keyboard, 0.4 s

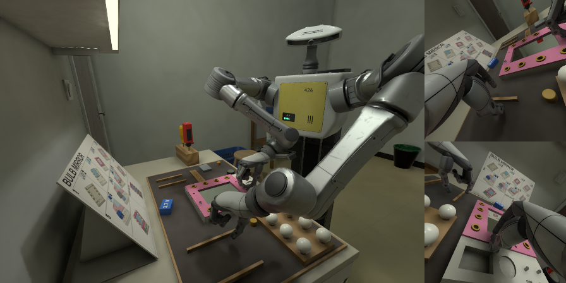R 107 382 635, -30 93 -22, -92 -34 -20, 0, tips 18 42 122, 19 59 123, 7 47 75, -11 45 67. L 17 377 432, -21 97 15, 79 26 -55, 27, tips 14 -21 134, 16 -81 135, 7 -47 80, -11 -43 71. Base. Camera 426, -1 29 96, 100 5 0

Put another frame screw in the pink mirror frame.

R> d1 f1 i1 q1 l2 thumb 0 -1 0 index 0 3 1 L> x1
